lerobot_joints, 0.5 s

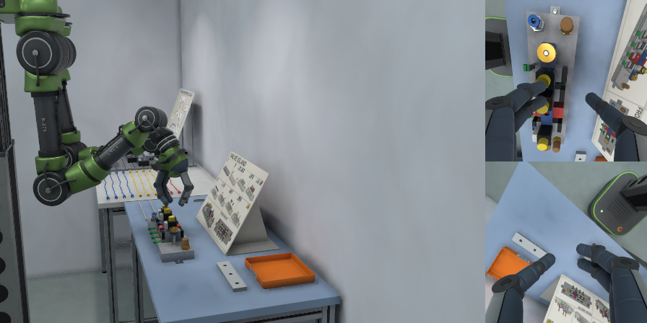R joints 18 -6 136 -17 -93 -160, 404 -362 1041, 0 0 -100, -71 71 0, 29, tips 0 -24 146, 12 22 146, -12 23 147. L joints -34 1 108 -22 -77 -147, 467 5 933, 0 0 -100, 100 1 0, 54, tips 0 36 146, 12 -36 148, -12 -35 147. Torso joints 708. Base. Camera 174 -1782 1453, 29 94 -21, 96 -29 0
{"right_j1.pos": 18.4, "right_j2.pos": -5.7, "right_j3.pos": 136.0, "right_j4.pos": -16.9, "right_j5.pos": -93.3, "right_j6.pos": -159.8, "right_grip.pos": 23, "right_thumb_x.pos": 0.0, "right_thumb_y.pos": -23.8, "right_thumb_z.pos": 145.7, "right_index_x.pos": 11.5, "right_index_y.pos": 22.4, "right_index_z.pos": 146.2, "right_middle_x.pos": -11.5, "right_middle_y.pos": 22.7, "right_middle_z.pos": 146.6, "left_j1.pos": -34.4, "left_j2.pos": 1.5, "left_j3.pos": 108.5, "left_j4.pos": -22.1, "left_j5.pos": -76.6, "left_j6.pos": -146.6, "left_grip.pos": 43, "left_thumb_x.pos": 0.0, "left_thumb_y.pos": 36.0, "left_thumb_z.pos": 145.7, "left_index_x.pos": 11.5, "left_index_y.pos": -35.7, "left_index_z.pos": 147.8, "left_middle_x.pos": -11.5, "left_middle_y.pos": -34.7, "left_middle_z.pos": 146.7, "t1.pos": 707.7, "forward.pos": 0.0, "left.pos": 0.0, "turn_left.pos": 0.0}

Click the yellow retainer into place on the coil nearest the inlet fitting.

{"right_j1.pos": 18.4, "right_j2.pos": -5.7, "right_j3.pos": 136.0, "right_j4.pos": -16.9, "right_j5.pos": -93.2, "right_j6.pos": -159.8, "right_grip.pos": 23, "right_thumb_x.pos": 0.0, "right_thumb_y.pos": -23.6, "right_thumb_z.pos": 145.6, "right_index_x.pos": 11.5, "right_index_y.pos": 22.6, "right_index_z.pos": 146.2, "right_middle_x.pos": -11.5, "right_middle_y.pos": 22.4, "right_middle_z.pos": 146.5, "left_j1.pos": -34.8, "left_j2.pos": 0.4, "left_j3.pos": 109.8, "left_j4.pos": -22.4, "left_j5.pos": -76.7, "left_j6.pos": -146.3, "left_grip.pos": 34, "left_thumb_x.pos": 0.0, "left_thumb_y.pos": 28.0, "left_thumb_z.pos": 145.7, "left_index_x.pos": 11.5, "left_index_y.pos": -26.2, "left_index_z.pos": 147.0, "left_middle_x.pos": -11.5, "left_middle_y.pos": -26.7, "left_middle_z.pos": 146.7, "t1.pos": 708.0, "forward.pos": 0.0, "left.pos": 0.0, "turn_left.pos": 0.0}
